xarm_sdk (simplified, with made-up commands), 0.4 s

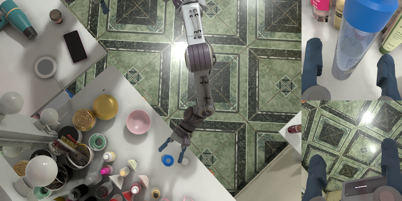R 308 45 321, 0 0 -100, 0 -100 0, 72. L 446 620 104, 88 32 -34, 34 -94 0, 72. Base. Camera 496 557 1378, -10 -12 -99, -77 64 0
right.set_servo_cartesian([308.3, 44.6, 321.3, 180.0, 0.0, 0.0])
right.set_gripper_position(850)
left.set_servo_cartesian([445.9, 619.7, 103.9, -179.8, -70.0, 19.7])
left.set_gripper_position(850)
base.move(0.0, 0.0, 0.0)

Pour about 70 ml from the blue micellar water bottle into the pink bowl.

left.set_servo_cartesian([474.9, 630.8, 100.3, -179.8, -70.0, 19.7])
left.set_gripper_position(732)
base.move(-0.2, -0.1, 0.0)
